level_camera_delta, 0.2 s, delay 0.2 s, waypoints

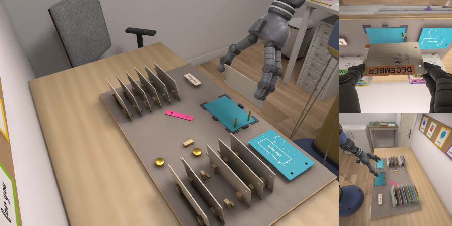R 185 402 585, -46 84 -31, 46 -7 -88, 143, tips 0 -85 176, 15 77 178, -15 85 179. Base. Camera 571, -2 67 75, 100 3 0

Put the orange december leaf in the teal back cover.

R507528526504501494485t500511503i500485502m500500500 B500500500
